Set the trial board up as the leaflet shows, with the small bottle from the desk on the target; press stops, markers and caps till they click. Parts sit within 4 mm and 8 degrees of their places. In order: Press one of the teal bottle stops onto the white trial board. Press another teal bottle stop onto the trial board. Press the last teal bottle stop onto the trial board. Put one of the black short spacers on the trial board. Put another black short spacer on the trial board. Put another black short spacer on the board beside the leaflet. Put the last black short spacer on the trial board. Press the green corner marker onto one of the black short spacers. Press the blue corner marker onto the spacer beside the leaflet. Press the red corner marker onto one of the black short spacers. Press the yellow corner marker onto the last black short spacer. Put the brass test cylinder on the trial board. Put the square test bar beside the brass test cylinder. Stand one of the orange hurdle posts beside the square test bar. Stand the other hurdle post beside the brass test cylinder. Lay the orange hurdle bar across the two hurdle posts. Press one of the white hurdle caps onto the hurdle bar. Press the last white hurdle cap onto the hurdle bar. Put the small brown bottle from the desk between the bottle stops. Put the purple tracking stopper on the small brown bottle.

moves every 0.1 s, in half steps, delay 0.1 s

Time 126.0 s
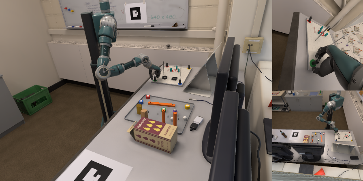C529 R524659584502600501584498554040t515519625i524575625m507575625r490541561l478540555e433616529

Rr500500502l500500502
Rr500500502
hold
Rr500500502l500500502
R500498502
hold
Rl501499501
R500486500
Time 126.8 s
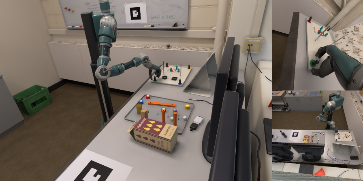C529 R524659584502600501584498554047t515516624i524578625m507578625r490541566l478540559e433616529

R500466498e504496496
R509442482500504500500
R519426461500510500500
R530422435500516500500
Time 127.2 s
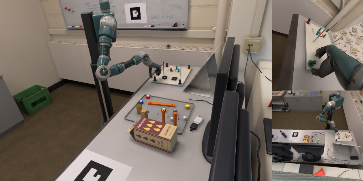C529 R525653583502600502585498553047t515516624i524578625m507578625r490541566l479539560e434615528

R533430421500520500500
R533438411498522500500
R531444407498522502500
R530452401500524502500e505474472
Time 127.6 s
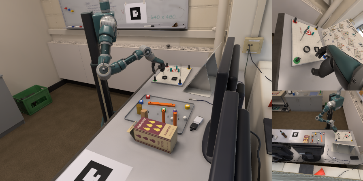C529 R531639568502600501591498542047t515516624i524578625m507578625r490541566l479539560e437610521

R526466395500526500500e497480480
R520478391498526500500e491484486
R514486386498526500500
R508488386498526500500
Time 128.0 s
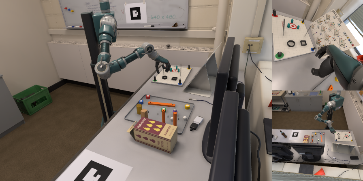C529 R537632550501600501596498528047t515516624i524578625m507578625r490541566l479539560e438605516

R504490386498528500500
R498490386498528502500
R492492386498528502500
R486500387498526500500
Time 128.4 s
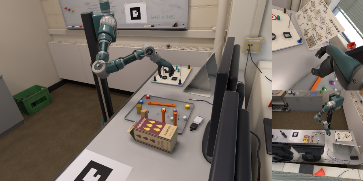C529 R539630527501600500599499510047t515516624i524578625m507578625r490541566l479539560e435603515

R480518391500526500500
R478538397500524500500
R475556407498522500500
R473568413498520500500
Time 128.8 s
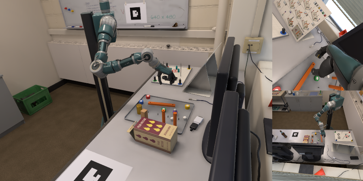C529 R536633502500600501599500490047t515516624i524578625m507578625r490541566l479539560e432602515

R471574417498520500500
R471576425498518500500
R474578439498514500500
R481570459498510500500
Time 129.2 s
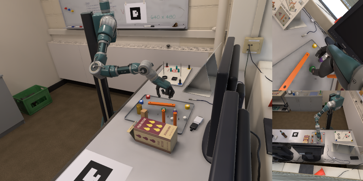C529 R530648484500600500597500477047t515516624i524578625m507578625r490541566l479539560e430605518

R491556480498506500500
R496534494
R498514500
R498502500
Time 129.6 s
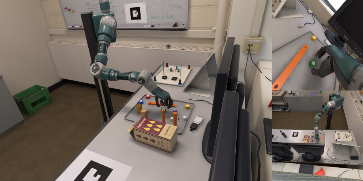C529 R528660479500600500596500472047t515516624i524578625m507578625r490541566l479539560e431607520

hold
hold
R500510502t500503500i500497500m500497500
R500522502t500505500i500495500m500495500
R500526504t500505500
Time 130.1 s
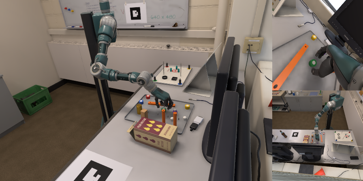C529 R528661478500600500596500472046t515516625i524577625m507577625r490541566l479539560e431608520

R500520502500502500500t500505500i500495500m500495500
R498512502t500504500i500495500m500495500
R498506502t500504500i500495500m500495500
Rt500505500i500495500m500495500
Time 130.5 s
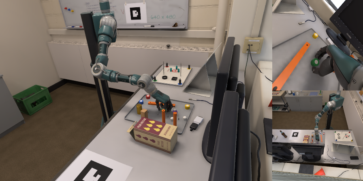C529 R528665478500600500596500471034t515522625i524571625m507571625r490541566l479539560e432609521

Rt500505500i500495500m500495500
Rt500505500i500495500m500495500
Rt500500499i499500500m500495500
Rt500504499i500498499m500499499
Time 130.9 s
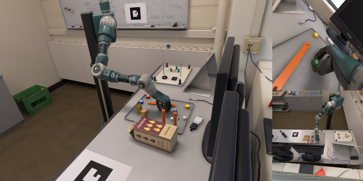C529 R528665478500600500596500471025t515526625i524566626m507566625r490541566l479539560e432609521

Rt501511497i499495498m500497498r500500498l500501498
Rt501518496i499492498m499495497r500500497l501500497
Rt501514497i499494499m499495498
Rr500500497l501500497
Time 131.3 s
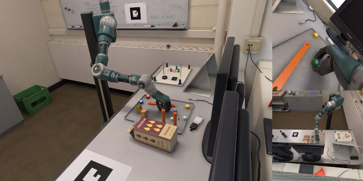C529 R528665478500600500596500471023t515527624i524566625m506564625r490541565l479539558e432609521

Ri499492498r500500497
Rm500494498l500500497
Rr500500497l500500498
Rt501513497l500500498
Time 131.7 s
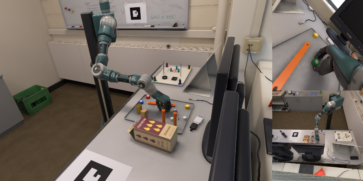C529 R528665478500600500596500471022t515528624i524566626m506564625r491540561l479539555e432609521

R500486504500498500500t501514496i499492498r499500497l500501498
R500466508i499491498
R499446524500494500500r500501498l500501498
R496440550500486500500t502514496m500494498r500501498l500501499
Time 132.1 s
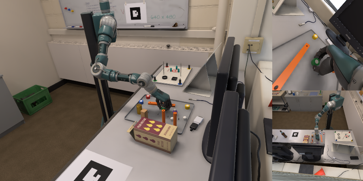C529 R528663479500600500596500472022t515528624i524566626m506564625r490540558l479540553e431608521

R497446576500476500500t502515496i498491497l500501499
R496464598500468500500t502516495i498490497m500493497r500501499
R498478610500466500500l500501499
R496486614502464500500r500502499
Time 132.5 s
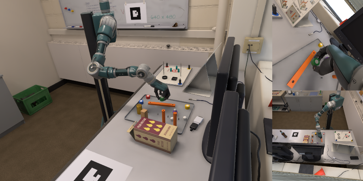C529 R528653492500600499599500486022t515528624i524566626m506564625r490541557l478541551e426606520

R498486614502464500500
R498486614502464502500
R498486614500464502500
R498486614500464500500
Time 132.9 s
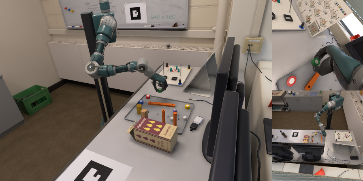C529 R527650514500600500599500510022t515528624i524565626m506564625r490543556l478542550e422606521

R496486616500464500500
R496486616502466500500
R498486614502466500500e520506497
R498486614502464500500e528508497
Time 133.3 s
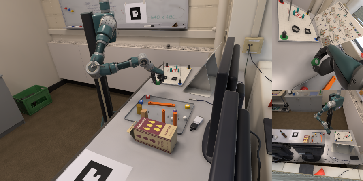C529 R526647540500600499593500537022t515528624i524565626m506564625r490543556l478542550e423605520

R498486614500464500500e536508495
R498486614500464500500e542508496
R498486614502464500500e548512500
R498486612502464500500e554516504
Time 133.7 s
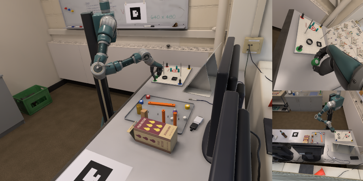C529 R525644562500600499581500559022t515528624i524565626m506564625r490543556l478542550e430607520

R496496604502468500500e552520510
R497512588500474500500e541522518
R498526564502480500500e525520521
R499532538
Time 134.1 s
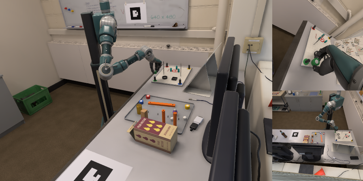C529 R525644581500600499567500574022t515528624i524565626m506564625r490543556l478542550e440611522

R497528518502496500500
R496516506500498500500
hold
hold
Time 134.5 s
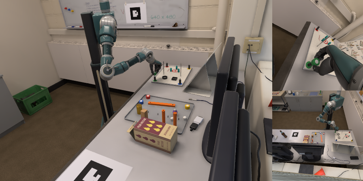C529 R525649584500600500564500577022t515528624i524565626m506564624r490543556l478542550e441613525

hold
R500502500506500500500
R500504500510500500500
R500506500
R500506500
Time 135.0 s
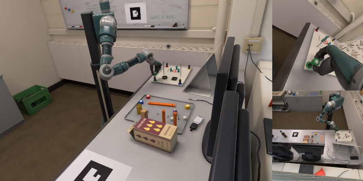C529 R525650584500600504564497577022t515528624i524565626m506564624r490543556l478542550e440613524

R498508502
R498510502
hold
hold
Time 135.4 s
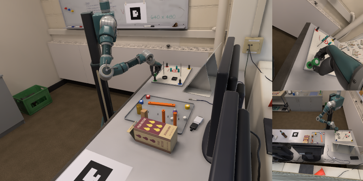C529 R525651584500600504564497577022t515528624i524565626m506564624r490543556l478542550e440613525

hold
hold
Rt502516496i498489497m500494499
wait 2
R498504502t503526491i498485494m500489495l500500501
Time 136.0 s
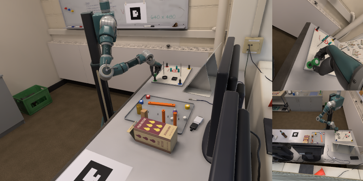C529 R525651584500600504564497577022t515528624i524565626m506564625r490543556l478542550e440613525

R498510502t505534486i497480493m500485493
R498516502
R498518502t505536485i497480492m499485493
R498518502i497479492
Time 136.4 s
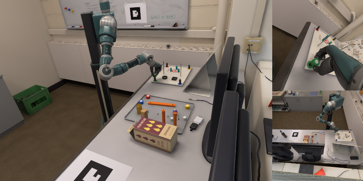C529 R525653584500600504564497577021t515528624i524565625m506563625r490543556l478542551e439613525

R498522500500500500500
R498524500
R498524502
Ri496483494m500485493
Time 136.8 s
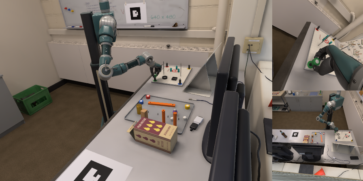C529 R525654584501600505564495577019t515529624i525564625m505562624r490543556l478542551e439614525

hold
R498512500
R498502500
R500498500
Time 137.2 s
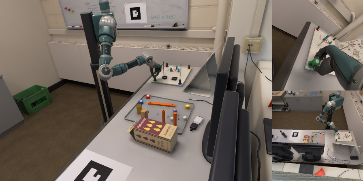C529 R525654584501600505564496577019t515529624i525564625m504562624r490543556l478542551e439614525

R500494502
R500494502
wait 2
R500498502t502519494i498490497m501492497
R500500500t500501500i500499500m500499500
Rt500499500i500501500m500501500
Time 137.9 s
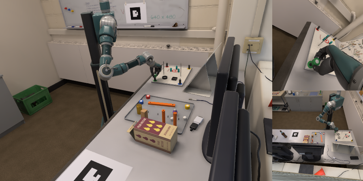C529 R525654584500600505564496577020t515529624i525564625m505562624r490543556l478542551e439613525

Rt500499500i500502500m499502500
Rt500499500i500502500m500502500
R498496500t500498500i500502500m500503500
R498474500t500491499i499508499m501508500r500498504l501498502
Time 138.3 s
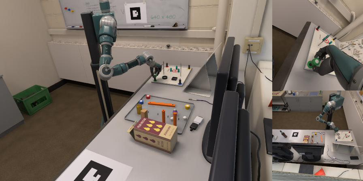C529 R525654584500600505564496577025t515526625i525568626m504565625r490543556l478542551e439613525

R500446496t500489499i499513499m501512500r500499503l500499503
R503420482t500492500i499511500r500498507l501498505e515478475
R503406466i499504500m501506500r500500504l500500504e515468465
R502402450r500500504e514458454
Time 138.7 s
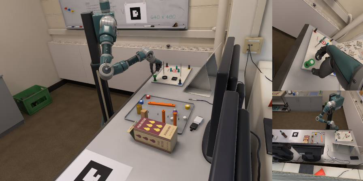C529 R525643581500600505564496577047t515516624i524580625m505577625r490541561l478540555e441611522

R502406438i500498500r500500502l500500502e510452452
R499426420498498500500r500500502e494452458
R495446406e477456467
R488476395498498502500r500499501l500500501e461468481
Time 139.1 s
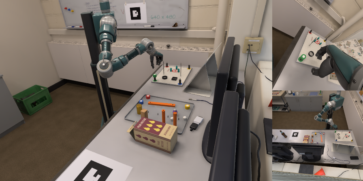C529 R526626567501600504563496577047t515516624i524578625m506578625r490541564l478540558e442602513

R482494391r500499501e452482492
R472506391496500500500
R464508393496500500500r500500501l501499501
R454510394
